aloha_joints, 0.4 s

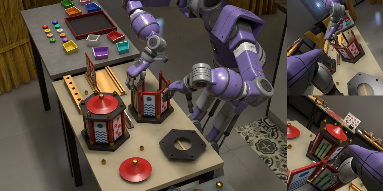R joints 122 13 -111 112 47 -75 105, 482 65 118, 8 2 -100, 99 11 8, 8, tips 13 39 124, 21 63 125, 4 62 125, -10 40 66. L joints 50 67 2 99 103 -99 -49, 415 364 223, 0 0 -100, -36 93 0, 96, tips 15 12 123, 21 -106 124, 4 -106 125, -13 -107 122. Torso joints 447. Base. Camera 1036 1502 1270, -30 -73 -61, -92 39 -2
[0.879, 1.165, 0.038, 1.736, 1.802, -1.730, -0.847, 1.00, 0.015, 0.012, 0.123, 0.021, -0.106, 0.124, 0.004, -0.106, 0.125, -0.013, -0.107, 0.122, 2.133, 0.229, -1.934, 1.947, 0.821, -1.303, 1.834, 0.09, 0.013, 0.039, 0.124, 0.021, 0.063, 0.125, 0.004, 0.062, 0.125, -0.010, 0.040, 0.066, 0.447, 0.000, 0.000, 0.000]

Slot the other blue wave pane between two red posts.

[0.877, 1.165, 0.040, 1.736, 1.802, -1.730, -0.847, 1.00, 0.015, 0.012, 0.123, 0.021, -0.106, 0.124, 0.004, -0.106, 0.125, -0.013, -0.107, 0.122, 2.168, 0.229, -1.931, 1.956, 0.855, -1.299, 1.832, 0.22, 0.015, 0.028, 0.124, 0.024, 0.065, 0.125, 0.006, 0.066, 0.125, -0.010, 0.040, 0.066, 0.447, 0.000, 0.000, 0.000]
